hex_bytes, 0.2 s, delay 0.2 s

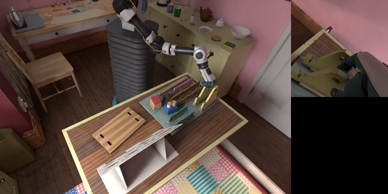R 425 808 843, -1 100 0, 62 0 -79, 23, tips 15 28 124, 24 66 125, 6 66 125, -10 40 66, -22 39 59. Base. Camera 966, 2 74 67, 100 -3 0

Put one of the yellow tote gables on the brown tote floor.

8037F580E800800800C39800800800800800800800800800800800800800800800800800800
